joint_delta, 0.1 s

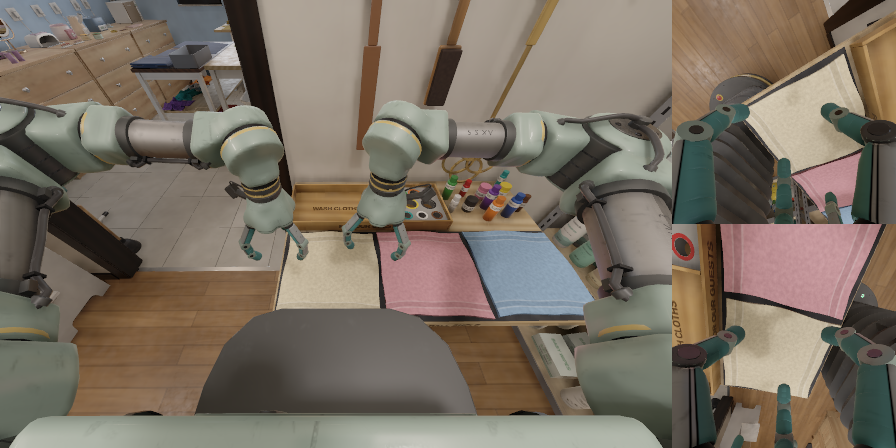R joints 96 28 -88 119 -120 113 71, 405 -87 145, 0 0 -100, -95 30 0, 95, tips 0 -57 147, 47 27 147, -47 27 147. L joints 102 34 -94 124 -114 104 56, 392 120 144, 0 0 -100, 100 0 0, 89, tips 0 54 147, 45 -26 147, -45 -26 147. Torso joints 268. Base. Head 0 49. Camera 104 0 541, 66 0 -75, 0 -100 0

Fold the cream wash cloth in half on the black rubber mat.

R484483479506488472443493t500503500i498499500m502499500 L475478491492477484522505t500501500i503498499m497498499 B500500500
